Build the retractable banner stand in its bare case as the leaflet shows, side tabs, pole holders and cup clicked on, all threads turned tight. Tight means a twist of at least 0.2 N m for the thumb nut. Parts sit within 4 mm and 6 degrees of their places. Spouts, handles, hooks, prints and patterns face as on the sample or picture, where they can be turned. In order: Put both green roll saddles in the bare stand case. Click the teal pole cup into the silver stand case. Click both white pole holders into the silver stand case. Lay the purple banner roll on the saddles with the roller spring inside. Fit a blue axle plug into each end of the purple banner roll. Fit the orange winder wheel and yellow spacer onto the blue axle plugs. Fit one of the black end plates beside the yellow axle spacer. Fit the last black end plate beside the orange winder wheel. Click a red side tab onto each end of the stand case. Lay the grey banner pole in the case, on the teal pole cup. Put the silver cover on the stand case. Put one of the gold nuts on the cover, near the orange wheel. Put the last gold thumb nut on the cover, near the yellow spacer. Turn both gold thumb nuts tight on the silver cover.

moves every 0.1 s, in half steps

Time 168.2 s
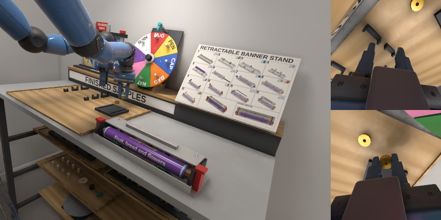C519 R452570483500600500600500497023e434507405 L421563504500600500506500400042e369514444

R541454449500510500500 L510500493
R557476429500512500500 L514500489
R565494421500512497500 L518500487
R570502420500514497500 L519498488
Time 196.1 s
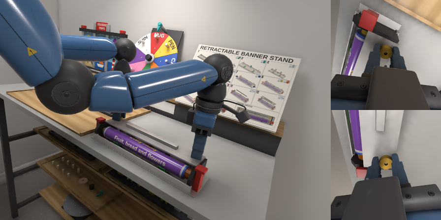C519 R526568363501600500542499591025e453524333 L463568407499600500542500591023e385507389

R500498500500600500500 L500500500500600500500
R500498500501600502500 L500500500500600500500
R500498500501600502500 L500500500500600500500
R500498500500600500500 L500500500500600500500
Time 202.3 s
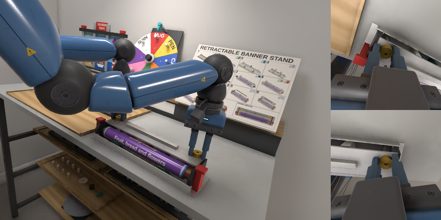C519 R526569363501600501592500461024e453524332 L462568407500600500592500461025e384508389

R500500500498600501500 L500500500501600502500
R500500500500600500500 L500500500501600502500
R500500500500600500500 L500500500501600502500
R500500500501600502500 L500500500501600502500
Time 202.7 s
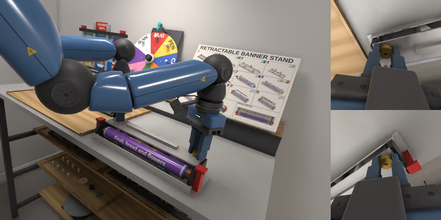C519 R526569363500600500539500408024e453524333 L462568407500600500540500408025e384508389

R500500500501600502500 L500500500501600502500
R500500500500600500500 L500500500501600502500
R500500500502600499500 L500500500501600502500
R500500500502600499500 L500500500500600500500
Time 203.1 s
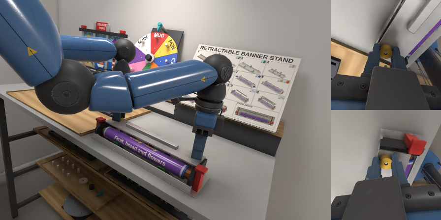C519 R526569363501600500464500407023e453524333 L462569407500600500465500406025e385508389

R500500500501600502490 L500500500500600500500
R500500500501600502500 L500500500500600500500
R500500500500596500510 L502500499500596500510
R500500500500570500509 L502500499500570500507
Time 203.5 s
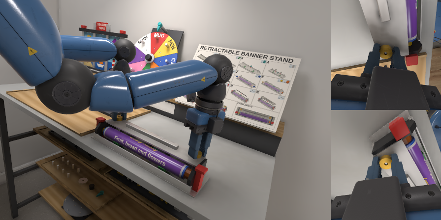C519 R526569363500600500412500453023e453524333 L462569408500600500412500453025e385508389

R500500500502536499500 L502500499500536500500
R500500500502502499500 L500500500500502500500
R500500500500472500500 L499498498500472500500
R499498498500434500500 L499498498500434500500
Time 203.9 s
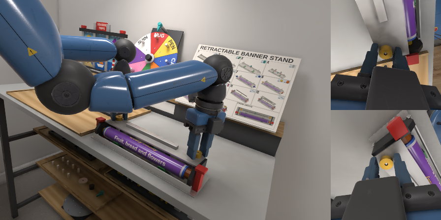C519 R526569363501600500415501447032e453524333 L463568407500600500415500447032e385508389

R499498498500406500500 L500500500500406500500
R500500500500396500500 L498500501500396500500
R500500500500392500500 L498498501500392500500
R500498500499392498500 L500500500500392500500
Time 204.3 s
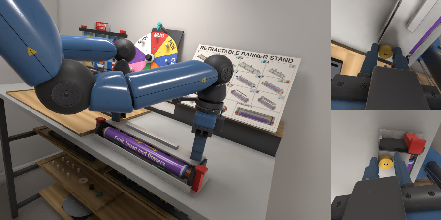C519 R526569363500600501479501402032e453524332 L462569408500600500479500402032e385508389

R500498500499392498500 L500500500500392500500
R500500500500392500500 L499498498500392500500
R500500500500392500500 L499498498500392500500
R499500498499392498500 L500500500500392500500
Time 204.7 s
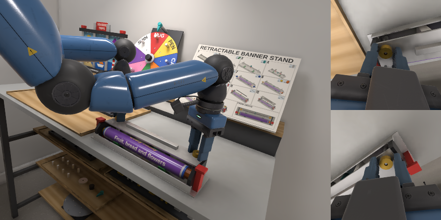C519 R526569363500600501558500418032e453524332 L462569407500600500558500419032e385508389

R499498498499394498500 L500500500500394500500
R500498500499394498500 L500500500500394500500
R500500500499392498500 L500500500500392500500
R498500501498392501500 L500498500502392499500
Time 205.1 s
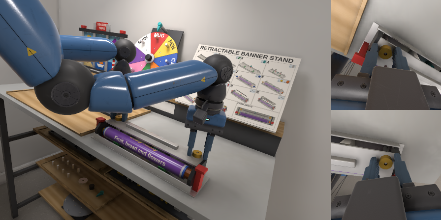C519 R526569363501600500599499487032e453524332 L463569408500600500599500487032e385507390

R498500501498394501500 L500498500502392499500
R500498500500392500500 L499500498500392500500
R499498498500392500500 L500500500500394500500
R500498500500394497500 L500500500500394500500
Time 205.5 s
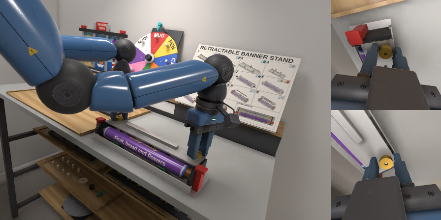C519 R526569363500600500577500564032e453524333 L463569407500600500577500564032e385508389

R500500500500392497500 L500500500500392500500
R499500498500392500500 L497498500500392500500
R500500500498400501483 L497498500500400500483
R500500500499432498500 L500500500500430500500
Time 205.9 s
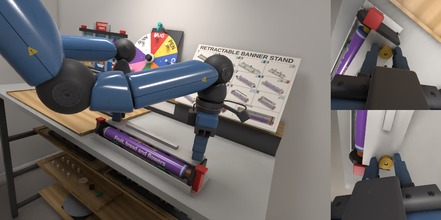C519 R526569363500600500512500599032e453524333 L462569407499600500511500599032e385508389

R500500500500464500500 L500500500502464499500
R500498500500486500500
L500500500500498500500
hold
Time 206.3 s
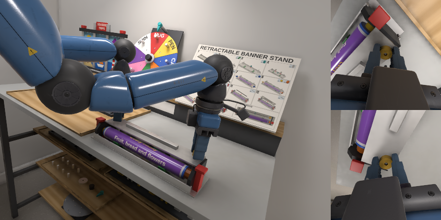C519 R526569363500600500502500600025e453524333 L462569407500600500501500600023e385508389

hold
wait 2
R500498500500542500500 L500498500500542500500
R500498500500586500500 L500498500500586500500
R500498500500600500500 L502498499500600500500
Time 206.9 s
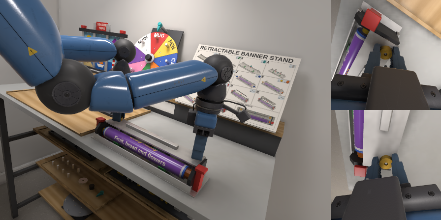C519 R526569363500600500533500594025e453524333 L462569408500600500533500594023e384508389

R500498500500600500500 L502498499500600500500
R500498500502600499500 L502498499500600500500
R500498500503600500500 L502498499500600500500
R500498500503600500500 L502498499500600500500
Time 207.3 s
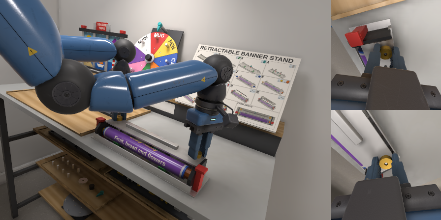C519 R526569363500600500589500545025e453524333 L462569408500600501589500545023e385508389

R500498500500600500500 L500498497498600501500
R500498500500600500500 L499498498498600501500
R500498500502600499500 L499498498500600500500
R500500500502600499500 L499498498500600500500
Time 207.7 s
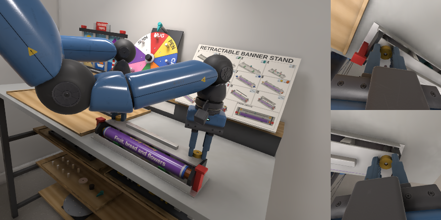C519 R526569363500600500595500470025e453524333 L463569408500600500596500471023e384508389

R500500500502600499500 L499498498498600501500
R500498500502600499500 L499498498498600501500
R500498500501600502500 L499498498500600500500
R500498500501600502500 L499498498500600500500
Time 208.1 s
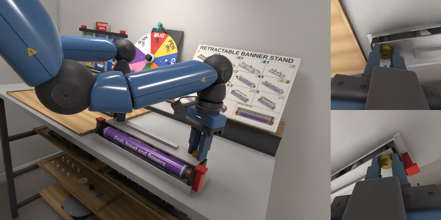C519 R526569363500600500548500412025e453524333 L463569408500600500548500413023e385508389

R500500500502600499500 L499498498501600502500
R500500500502600499500 L497498500501600502500
R502500499502600499500 L497498500500600500500
R502500499503600500500 L497498500500600500500
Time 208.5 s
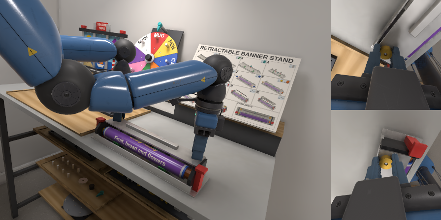C519 R526569363501600500474500403025e453524333 L463569407500600500474500403023e385508389

R502500499503600500500 L497498500501600502500
R502500499500600500500 L498498501501600502500
R502500499500596500510 L498498501500596500510
R502500499502570499507 L498498501500570500509
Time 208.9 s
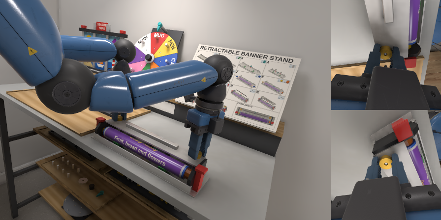C519 R526569363500600500415500448025e453524333 L463569407500600500415500447023e385508389

R500498500500538500500 L498498501501536502500
R500498500500502500500 L498498501501502502500
R499500498500470500500 L498498501500472500500
R499500498499436498500 L498500501500434500500
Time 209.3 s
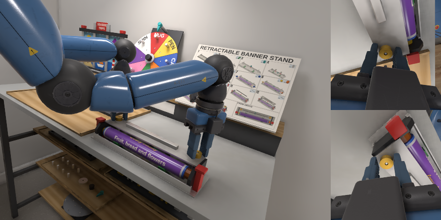C519 R526569363500600500412500452032e453524333 L463569407500600500412500452032e385508389

R499500498499406498500 L500500500500406500500
R500500500500394500500 L500498500500396500500
R500500500500394500500 L499500498500394500500
R500498500500394500500 L499500498500392500500
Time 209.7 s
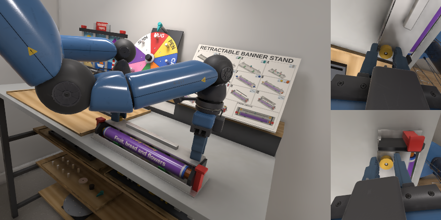C519 R526569363501600500469500405032e453524333 L462569408500600500469500405032e385508389

R499498498500392500500 L500500500500392500500
R499500498500392500500 L500500500500392500500
R500500500499392498500 L500498500500392500500
R500500500499392498500 L500498500500394500500
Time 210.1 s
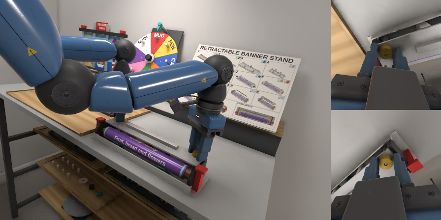C519 R526569363501600500549500413032e453524332 L462569407500600500550500413032e385508389

R498498501500394500500 L500500500500394500500
R498498501500394500500 L499500498500392500500
R500500500499392498500 L499498498500392500500
R499500498499392498500 L500500500500392500500
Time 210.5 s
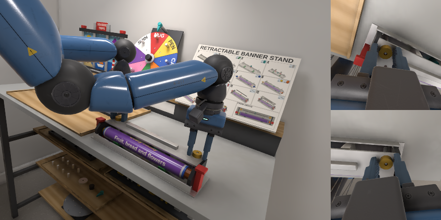C519 R526569363501600501597500477032e453524333 L462569407500600500597500477032e385508389

R499498498500392500500 L500500500500392500500
R500498500500392500500 L500498500500394500500
R500500500499394498500 L500500500500394500500
R500500500499394498500 L498500501502392499500
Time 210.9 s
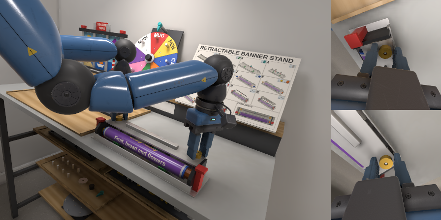C519 R526569363500600501583499555032e453524332 L463569407500600500583500555032e385507390

R500500500499392498500 L497500500502392499500
R500498500500392500500 L499500498500392500500
R499498498500400500484 L500498500500400500483
R500500500500430500500 L500498500500430500500
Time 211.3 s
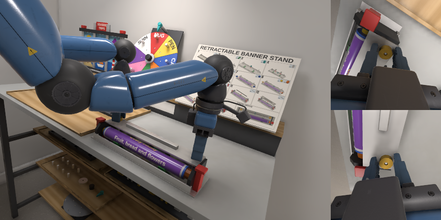C519 R526569363500600501527499596032e453524332 L462569407500600500526500597032e385508389

R500500500500464500500 L500500500500466500500
L500500500500488500500
hold
hold
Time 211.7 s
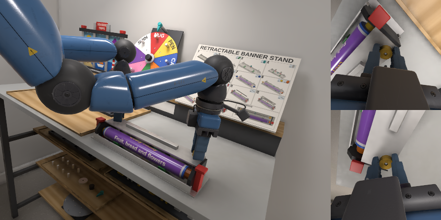C519 R526569363500600501502499600024e453524333 L462569407500600500502500600025e385508389

hold
hold
R500498500500542500500 L500498500500542500500
R500498500500584500500 L500498500500584500500
R500498500500598500500 L500498500500600500500
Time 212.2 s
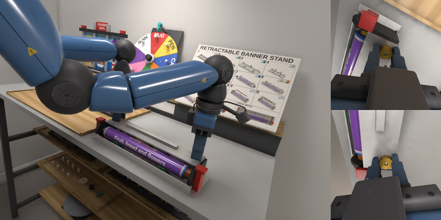C519 R526569363500600500542499591024e453524333 L462569407500600500541500591025e385508389

R500498500500600500500 L500498500500600500500
R500498500500602500500 L500498500500600500500
R500498500500600500500 L500498500500600500500
R500498500500600500500 L500498500500600500500
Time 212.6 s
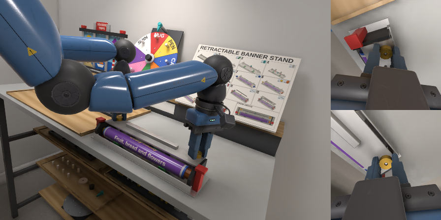C519 R526569363501600500593499536024e453524333 L462569407500600500593500536025e385508389

R500498500500600500500 L500498500500600500500
R500498500501600502500 L500498500500600500500
R500498500501600502500 L500498500500600500500
R500498500501602502500 L500498500500600500500
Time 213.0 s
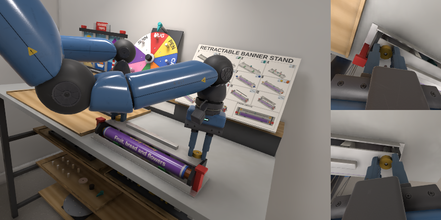C519 R526569363500600500593500463025e453524333 L462569407500600500593500462025e385508389

R500498500500598500500 L500498500500596500500
R500498500500574500500 L499498498500574500500
R500498500502548499500 L499498498500548500500
R499500498500536500500 L499498498501536502500
